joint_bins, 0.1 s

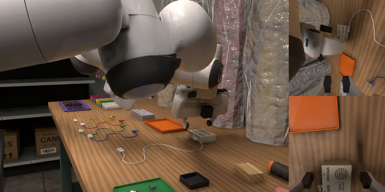R joints -16 79 66 66 -61 63 -41, 781 -65 830, 4 22 -97, 99 -14 0, 80. L joints 35 23 2 113 -97 29 31, 613 -40 951, 80 -3 -60, -60 2 -80, 19. Camera 207 -784 1063, 45 88 -15, 89 -45 0

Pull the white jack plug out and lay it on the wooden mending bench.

129 130 126 127 128 126 127 255 128 128 128 128 128 128 128 62
